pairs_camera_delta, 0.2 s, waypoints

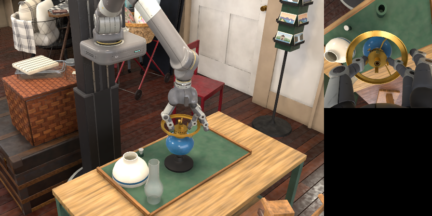R 77 68 1419, -1 87 49, 98 -8 17, 50, tips 0 -40 176, 30 94 176, 0 33 177, -30 95 176. Camera 950, 2 -87 -48

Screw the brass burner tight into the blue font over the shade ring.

position x=+0 y=+4 z=-3 rotation rx=-1.0 ry=+44.1 rz=+24.8 grip=-14 thumb thumb_x=+0 thumb_y=+26 thumb_z=-8 index index_x=+0 index_y=+0 index_z=+0 middle middle_x=+0 middle_y=-41 middle_z=-17 ring ring_x=+0 ring_y=+0 ring_z=+0
